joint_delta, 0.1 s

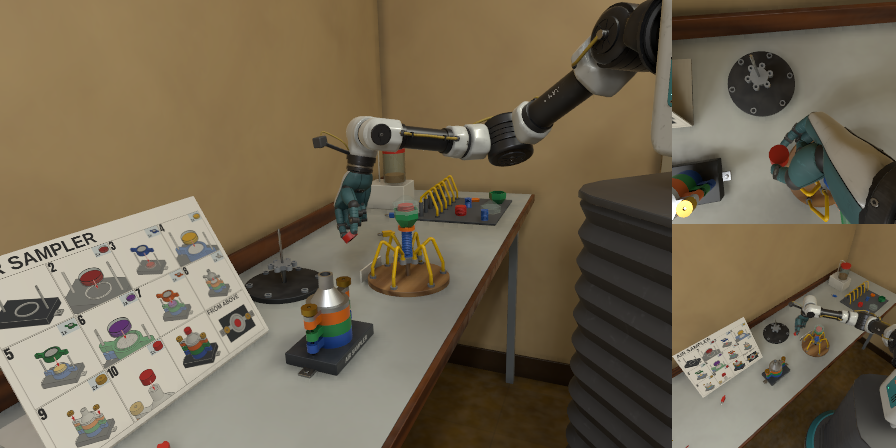R joints 9 55 95 58 -87 88, 437 -474 139, 11 65 -75, 23 -75 -61, 16, tips 15 25 124, 15 68 125, 6 45 63, -10 43 56, -22 42 51. Torso joints 401. Base. Camera 667 543 461, -19 -94 -28, -97 21 -7

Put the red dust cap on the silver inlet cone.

R477464596429532510485t501509499i501491498m500500500r500500500l500500500 B500500500
